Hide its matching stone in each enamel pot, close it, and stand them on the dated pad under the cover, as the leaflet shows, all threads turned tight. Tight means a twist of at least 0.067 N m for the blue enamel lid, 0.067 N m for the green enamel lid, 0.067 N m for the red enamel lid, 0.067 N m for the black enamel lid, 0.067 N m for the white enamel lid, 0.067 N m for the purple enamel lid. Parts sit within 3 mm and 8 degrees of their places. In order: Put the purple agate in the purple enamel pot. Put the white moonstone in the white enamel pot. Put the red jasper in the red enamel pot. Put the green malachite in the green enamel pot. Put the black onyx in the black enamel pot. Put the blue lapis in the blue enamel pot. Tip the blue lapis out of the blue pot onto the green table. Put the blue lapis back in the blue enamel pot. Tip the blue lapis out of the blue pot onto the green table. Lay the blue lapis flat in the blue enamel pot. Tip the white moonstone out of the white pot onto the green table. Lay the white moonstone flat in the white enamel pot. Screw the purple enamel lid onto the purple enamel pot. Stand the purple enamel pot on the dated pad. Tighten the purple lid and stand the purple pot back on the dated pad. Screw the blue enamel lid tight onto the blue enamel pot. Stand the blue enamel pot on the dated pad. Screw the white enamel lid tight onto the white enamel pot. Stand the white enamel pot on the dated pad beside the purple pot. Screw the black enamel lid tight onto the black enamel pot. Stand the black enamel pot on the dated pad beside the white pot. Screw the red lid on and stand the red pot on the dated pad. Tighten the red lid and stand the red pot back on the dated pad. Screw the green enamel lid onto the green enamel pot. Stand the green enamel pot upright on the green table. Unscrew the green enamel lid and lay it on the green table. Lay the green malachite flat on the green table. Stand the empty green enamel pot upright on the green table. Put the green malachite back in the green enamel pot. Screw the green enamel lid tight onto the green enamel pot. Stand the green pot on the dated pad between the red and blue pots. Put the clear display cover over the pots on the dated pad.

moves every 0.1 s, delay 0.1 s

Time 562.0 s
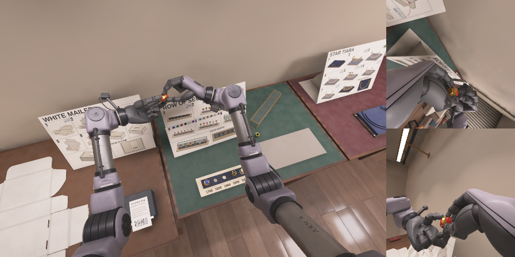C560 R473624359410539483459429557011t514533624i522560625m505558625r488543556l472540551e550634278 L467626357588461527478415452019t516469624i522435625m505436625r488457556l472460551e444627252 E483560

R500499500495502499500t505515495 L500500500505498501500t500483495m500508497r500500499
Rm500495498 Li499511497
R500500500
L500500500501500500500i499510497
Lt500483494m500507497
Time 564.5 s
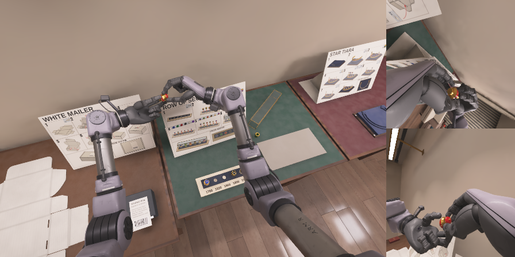C560 R473624359410539483459433562012t515533624i522561625m505558624r488543556l472540551e549635276 L467626357588461526480418446030t515476624i522431625m505430626r489460565l473462558e445629250 E483560

Rt502509497i500492497m500499500
Rt503511497i500491497m500498500 Lt500501500i500499500m500499500
R500500500506498501500t503512497m500497499 L500500500495502499500t500504500i500496500m500496500
R500501500514494503500t502513497i499490497m500497499 L500500500489505497500t500508500i501493500m500492500
R500501501521489505500 L499499501482508495500m500494500
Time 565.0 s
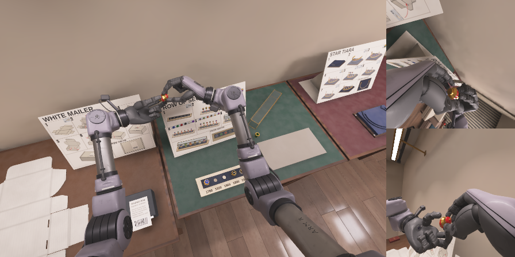C560 R473624358410539483459430558011t515533624i522561625m505557624r488543556l472540551e549635277 L467626356588461526478416450035t515478624i523428625m505428626r489460566l473462559e445629250 E483560

R501500502527486507500 L499500502477511494500
R501499502527487508500 L499500502478511494500
R501499501524489507500 L500500501481510495500i500499500
R500499500515492504500t503511497i500492497m500499500 L500500499488506497500
R500499500t502510497
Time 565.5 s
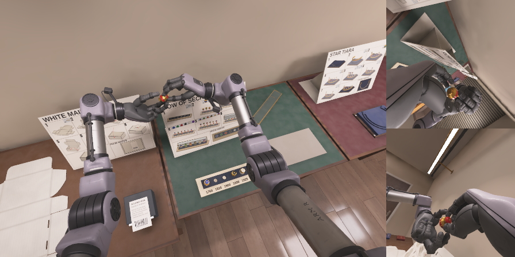C560 R473624359409536481461409515011t515533624i522561625m505557625r488543556l472540551e549622290 L467626357589461525464408486046t515484624i523423625m505423626r489460566l473462559e439617260 E483560

R500500499501499500500t502508498i500493498
Rt501505499i500494499m499500500
Rr500500501l500500501
Ri500495498
Rt501505498i500496498m500501500r500499502
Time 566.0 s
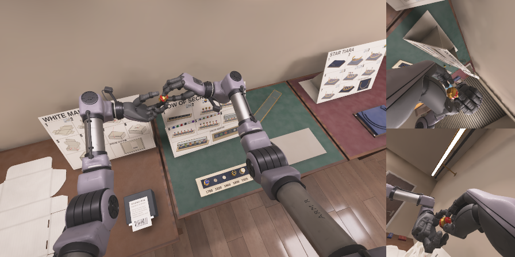C560 R473624359409536480461409512012t515532625i522561626m505557625r488543556l472540551e549619292 L467626357589461525463408488046t515484624i523423625m505423626r489460566l473462559e438615261 E483560

Rt501504499i500497499r500499502l500499502
Rt501505499i500496499r500499502
Rt501507498i500494498m500497498
Rt501506499i500495499m500498499
R500500500497502499500t501507498i500494498m500497499r500500499l500500499 L501500500502499501500t500497500i500503500m500503500
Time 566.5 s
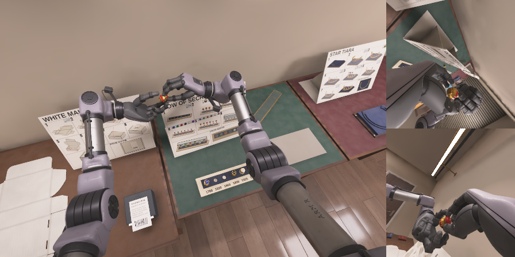C560 R473624359409536480461409512012t515532624i522561625m505557624r488542559l472539553e549619292 L467626357589461525463408488046t515484624i523423625m505423626r489460566l473462559e438615261 E483560

R500500501490507497500t502510497i500493498r500501499 L501501500508496503500t500493500i499506500m500507500
R500500500485510496500t502511497m500497499r500501498 L502502500512494503500t500490500i499509500m500510500
R501500499486510496500l500501499 L501502499512495503500t500490500i500505500m500506500
R500499500490507497500t502510497 L500500500509496502500t500496500i500505500m500505500
R500499501494504498500l500501499 L500499501505497501500t500497500i500504500
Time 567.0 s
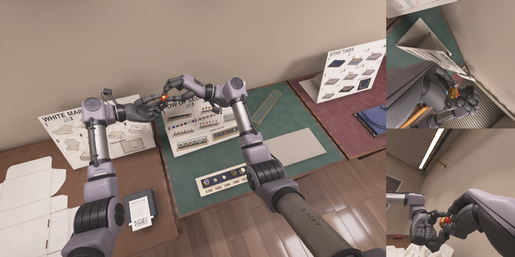C560 R474624359409539484458415533011t515532624i522561625m505557624r488543557l472540552e550628285 L467627357589462525469409471027t515473624i522431625m505432626r489460566l473462559e441620257 E483560

R500500500497502500500 L501500500502498500500t501496499m500504499
R500500500498501500500t501509498m500498500r500501499 L500500500501499500500t501487496i500506498m500507497r500500497l500500498
L500500500502500501500t501488497i500506498
R499500500499501500500 L499499500502500501500i499507498r500500497l500500497
R500500500499501500500m500499499 L500499500501499500500t501489497r500500497
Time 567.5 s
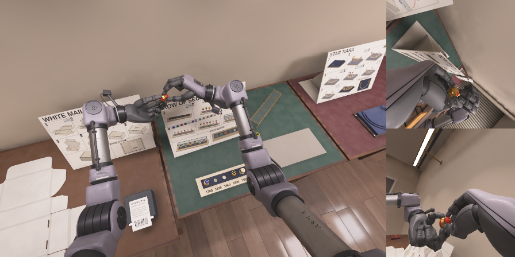C560 R473624359409539485458417538011t514532624i522561625m505557625r488543556l472540551e550630282 L467627357589462525471410467020t515470624i522434625m505437624r489460563l473462557e442623255 E483560

R500500500498501499500t502507498i500494498 L500500499501499500500m500505499l500500498
R500500500496502499500r500499501 L500499500502499500500t501490497m500504499r500500497l500500498
R500500500495502499500t502506499l500499501 L500499500503499501500t501491498i500506499r500499497l500500498
R500500500495502499500t502507498 L500500500503498501500t500492498m500503499l500499498
R500500500496502499500t502508498 L500500500503498501500t500493499i500506499r500499497l500499498
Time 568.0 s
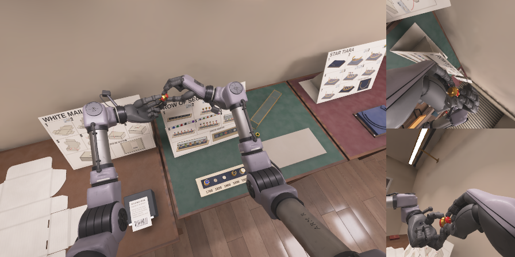C560 R473624359409539485458420544012t514532624i522561625m505557625r488543556l472540552e550632281 L467626357589462526472411463020t515470624i522434625m505437625r488459559l473462554e442624254 E483560

R500500500497502499500 L500500500t500495499i500504499m500502500l500499498
Lt499496499i500503499m500501500r500499498l500499499
Rl500500499 Lt499497499i500502499r500499500
Lt499499499m500499500r500500502l500500501
Li500502500r500501503l500500502
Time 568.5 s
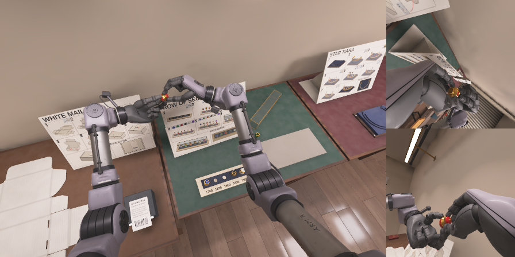C560 R474624359409540486458423548012t514532624i522561625m505557625r488543557l472539552e550633279 L467626357589462526473412461021t515471624i522434625m505437625r488458556l472461552e443625254 E483560

Lt500493499i500505499m500502500r500501504l500501503
Lt501484496i499510498m500507498r500501502l500500502
Lt502480493i499512496m500510496r500500499l500500499
Lt502482494i499511497m500508497r500499497
R500500500499501500500 L500500500502500500500t502483495m500508497l500499498
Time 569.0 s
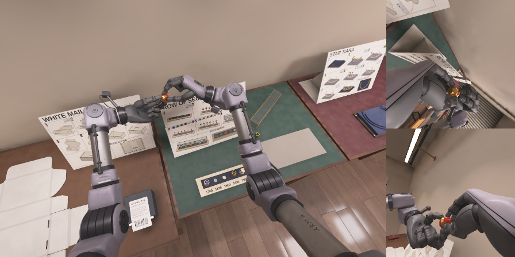C560 R474624359409540486458423548012t514532624i522561625m505557625r488543557l472539551e550633279 L467626357589462526473412461018t515469624i522435625m505437625r488459559l473461554e443625254 E483560

R500500500496502499500 L500500500504498501500t501484495r500499498l500499498
R500500499493503498500 L500500500506497502500t501485496i499510497m500507498
R500500500491504498500 L500500499509496502500t501486496i499509497m500506498r500499499
R500500500491504498500 L500500500509496502500
R500500500493503498500t504509497i500493498l500501500 L500500500507496502500t501485496m500507498
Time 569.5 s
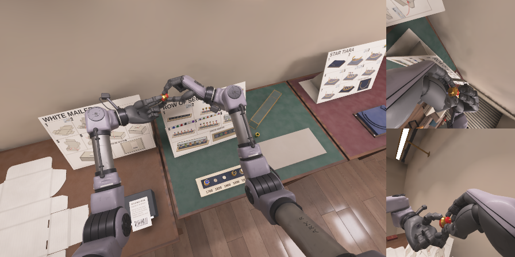C560 R473624359410541486459429557012t513532624i522561625m505557625r488543557l472539551e550634277 L467626356588461526477416451019t515470624i522435625m505438625r488457556l472460551e444627252 E483560

R500500500496503498500t504510497m500498499r500500499 L500500500505497501500t501483495i499510497m500507497
Rt505511497i499492498m500497499
R500500500499501500500t505513496i499491497m500496498
Rt505514496 Lt500484495
Rt504513496
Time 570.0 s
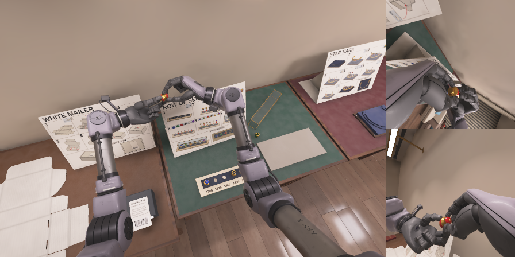C560 R474624359410541486460433562011t514533624i522561625m505557624r488542556l472540551e549636275 L467626357588461527480418446018t515470624i522435625m505438625r488457556l472460551e445629250 E483560

Rm500496499
hold
R500500500t504514496i499491497
hold
Rt504513497i499492498m500497499 Lt500490498i500506499m500504499
Rt504512497 Lt500498500i500501500m500501500
Rt504511497 Lt500501500i500499500m500499500
Rt504509498i499493498m500498499
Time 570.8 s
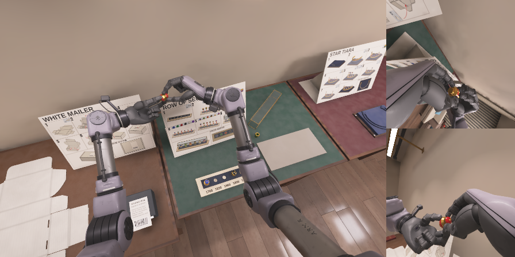C560 R474624359410542486460433562011t514533624i522561626m505557625r488542556l472540551e549636275 L467626357588461527480418446020t515470624i522434625m505437625r488457556l472460551e445629250 E483560

Rt503507498i500494498m500499499 Lm500499500
Rt501505499i500495498m500500499r500500501 Lt500501500i500499500m500499500
Rm500501500r500500502l500499501 Lt500503500i500496500m500496500
Ri500494498r500499503l500499502 Lt500504500m500496500
Rt501509497i499493498m500499500r500500501 Lt500502500i500498500
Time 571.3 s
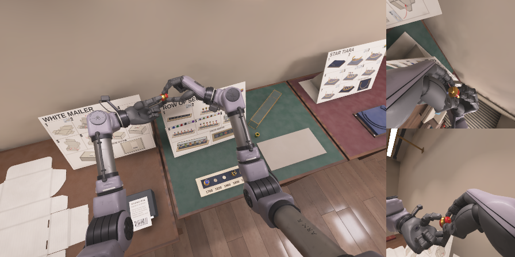C560 R473624359410542486460433562012t516532625i522561625m505557625r488542557l472540551e549636275 L467626357588461527480418446025t515473624i522432625m505435625r488457556l472460551e445629250 E483560

Rt501510497l500501500 Lt500501500i500501500m500498500r500502504l500501503
Rm500498499r500501498l500501499 Lr500503506l501502505
Rt501510497i499491497m500497499 Lt500501500m500499500r500503507l501502506
Rt501509497i499492497m500498499l500500499 Lr500501505
Rt501508498i499493498m500499500 Lr500500503l500500503
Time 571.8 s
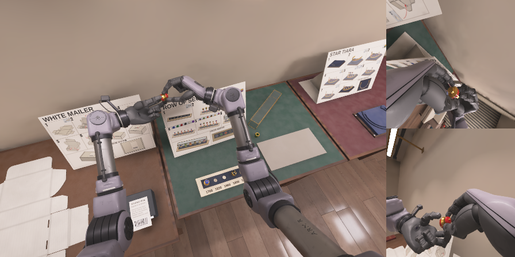C560 R473624359410542486460433562012t515533624i522561626m505557625r488543556l472540552e549636275 L467626357588461527480418446030t515475624i522431625m505431625r489460562l473462556e445629250 E483560

Lr500500502
Rt501510497m500498499
Rm500498499
R500500500503498501500t501509498 L500500500497501500500t500503500i500497500m500497500
R500500500510494503500t501508498 L500500500491504498500t500506500i501494500m500494500
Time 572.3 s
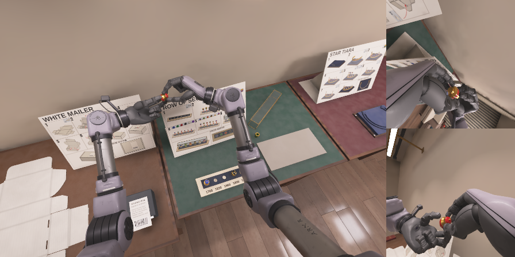C560 R473624359410542486460433562012t515533624i522561626m505557625r488543556l472540551e549636275 L467626357588461527480418446030t515476624i522431625m505431625r489460566l473462559e445629250 E483560

R500500501518491505500 L500499501485507496500t500507500i501493500m500493500
R500500502525488506500 L500499502480510494500
R500500501528487507500t502510498i499492498 L500500501477512494500
R500499501525488507500t502511497 L499500501480510495500
R501499500518491506500 L499499500485508496500
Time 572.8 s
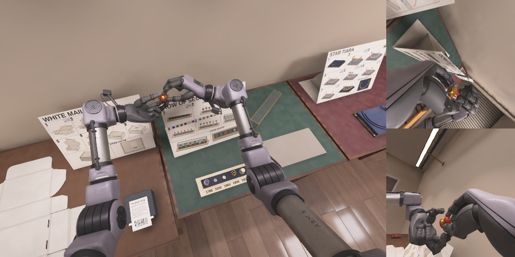C560 R473624359409539485459414529012t515532624i522561626m505557625r488543556l472540551e550628285 L467626357589461526468409473045t515483624i523423625m505423625r489460566l473462559e441621257 E483560

R501500500509495503500t501509498i500493498 L500500500492504498500
Rt501506498i500494498m500499500
Rt500504499i500496498m500501500r500500501l500499501
Rr500499502l500499502
R500499500i500496499r500499503
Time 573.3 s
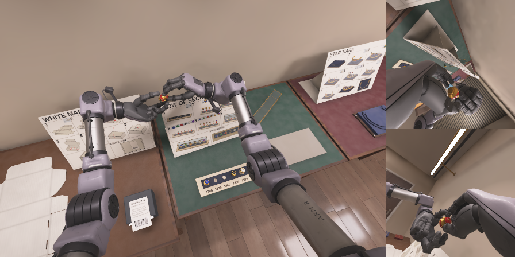C560 R473624359408536484462408512013t515532625i522561626m505558625r488543556l472540551e549621291 L467626357589461525463408488045t515483624i523423625m505423625r489460566l473462559e439614261 E483560

Rt501508498i500494499m500498500
Rt502510497m500497499r500500499
Rt502509498l500500499
Rt502508498m500498499r500501498
Rt501507499
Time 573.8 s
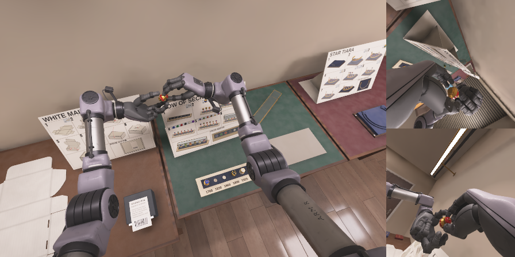C560 R473624359408536484462408512012t515532624i522561626m505558625r488542558l472539553e549621291 L467626357589462525463408488045t515483624i523423625m505423625r489460566l473462559e439614261 E483560

Rt501506499m500499500 Lt500498500i500502500m500502500
R500500500493502498500r500499501 L500500500505498501500t500494500i500505500m500505500
R500500500485504496500t501505498i500496498m500501500l500500501 L500501500511495503500t500491500i499508500m500508500
R500500499484504496500r500499502 L501502499512494503500t500490500i500505500m500505500
R500500500487504498500t501504499r500499502l500499502 L501501499510495503500t500496500i499505500m500505500
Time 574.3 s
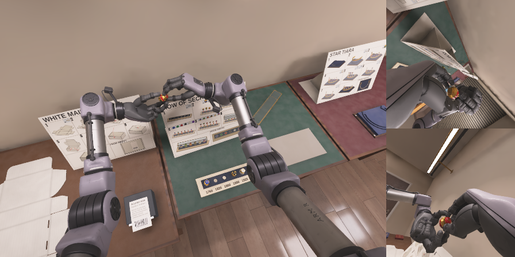C560 R473624359409537482459411521013t515531625i522561626m505558625r488542558l472539552e550624288 L467626357589461525466408480035t515478624i523428625m505428626r489460566l473462559e440617259 E483560

R500499501492503499500t501506499i500495499m500498500 L500499500506497502500t500497500i500505500m500505500
Rt501511497i500493498m500495498 L499500500503498501500t500496499i500503499m500503499
R500500500498501499500t502514496i499492498m500494498r500501499l500501499 L500500500502499500500t501483496i499508498m500508497r500499498l500500498
Rm500496498r500501498l500501498 L500500500t502480494i499509497m500509496r500500497
R500500500499501500500t502510497i500494498m500497498r500501498 L500500500501499500500t502484495m500507498r500500497l500500497
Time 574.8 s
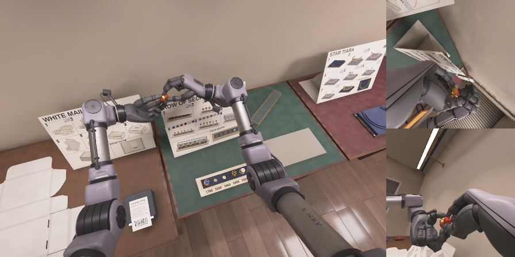C560 R473624359409538481458416535012t514532624i522561625m505557625r488541559l473539554e550628285 L467626357589462526470410469021t515471624i522434625m505435624r489460565l473462559e441622256 E483560

R500500500498501500500t501509498m500498499r500501498l500501498 L500500500501499500500t502487496m500506498r500500497
Rt501508498 L500500499502499500500t501492498i499506499m500503499r500500497l500500498
R500499500497501499500 L499499500502499501500t501492498r500500497l500500498
R500500500496502499500m500498499 L499499500503499501500t500493498i500505499m500502499r500499497l500500498
R500500500495503499500 L500499500503499501500t500494499m500501500r500499497l500499498
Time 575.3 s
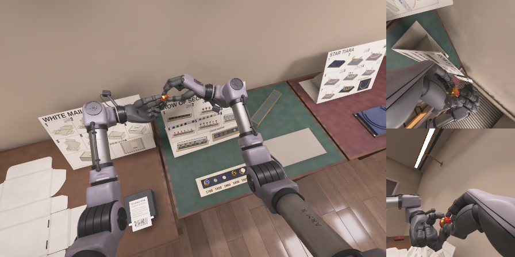C560 R473624359409538481458418539012t514532624i522561625m505557625r488543557l472540551e550629284 L467626357589461526471411466020t515470624i522434625m505436624r489460560l473462555e442623255 E483560

R500500500496502499500t502508498m500498499 L500500500503499500500t500495499i500504499l500499498
R500500500496502499500l500500501 L500500500502499500500t500496499r500499499
L500500500t500497499i500503499m500501500r500499500l500499499
Lr500499501l500499500
Lr500500502l500500501
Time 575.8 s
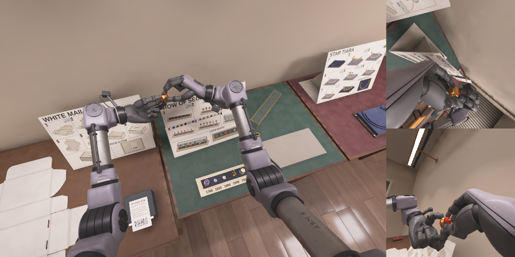C560 R473624359409538482458422546012t514532624i522561625m505558625r488543557l472540552e550631282 L467626356588461526472412462021t515471624i522434625m505436625r488458557l472461552e442625254 E483560

Li500504499
Lt501493498i500506499m500502499
Lt501486496i499509498m500505498
L500500500501499500500t502478492i499514496m500509496r500500499
R500500500497501499500 L500500500503498501500t502477492m500510496r500499498l500499499
